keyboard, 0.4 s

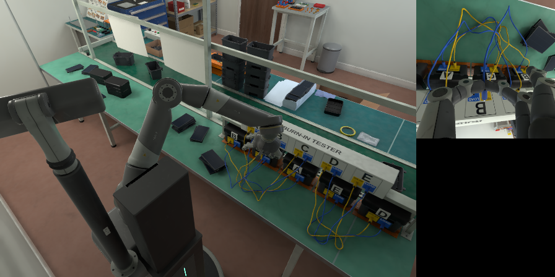R 245 875 851, 9 92 38, -82 -14 55, 0, tips 0 -13 158, 30 94 177, 0 7 161, -30 107 171. Base. Camera 1868, -2 68 74, 100 3 0

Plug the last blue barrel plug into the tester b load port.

> d48 f50 w24 k4 q1 j3 thumb 0 5 -3 middle 0 -7 -6
